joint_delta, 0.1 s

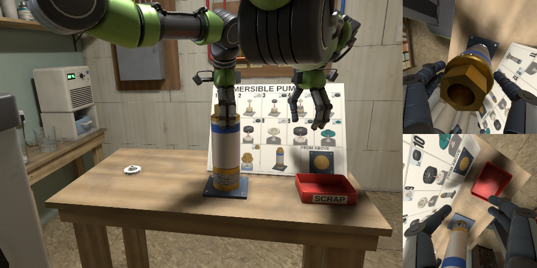R joints 25 16 81 34 -75 121, 583 -388 988, 0 0 -100, -85 -53 0, 67, tips 0 -43 145, 12 41 147, -12 41 147. L joints -43 34 56 -22 -74 -125, 532 -173 997, -22 -3 -98, 96 15 -22, 87, tips 0 53 145, 12 -52 147, -12 -52 147. Torso joints 816. Base. Camera -172 -237 1177, 94 18 -29, 17 -98 -4

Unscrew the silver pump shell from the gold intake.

R500500500500500500501t500499500i500500500m500500500 L511484526629588158501t500500500i500500500m500500500 B500500500
